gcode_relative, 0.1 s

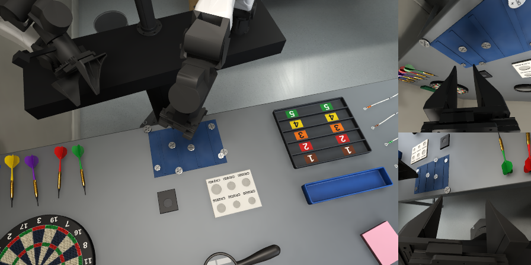R 256 -220 113, 70 28 -66, -16 -83 -53, 75. L 400 -13 74, 25 -47 -85, 67 71 -19, 28. Camera 665 -49 631, -39 13 -91, 32 95 0

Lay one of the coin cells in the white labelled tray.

T2 G91 G1 X2.0 Y-4.8 Z-4.8 A1.1 B-2.0 C-3.2 S28.4
